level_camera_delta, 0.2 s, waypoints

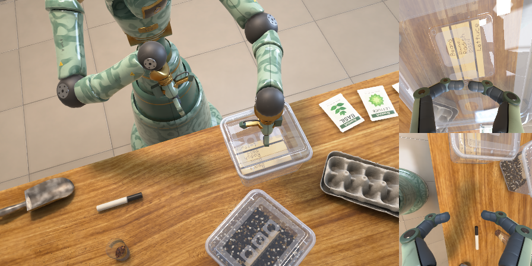R -112 821 505, 29 91 -30, 26 -38 -89, 35, tips 0 -23 85, 0 23 85. L 100 898 457, 0 100 -1, -3 1 100, 4, tips 0 8 81, 0 -7 81. Camera 1012, -7 88 47, 100 8 0

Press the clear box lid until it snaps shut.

R500500498500500500500t500500500i500500501 L500510500501500500496t500489494i500518487
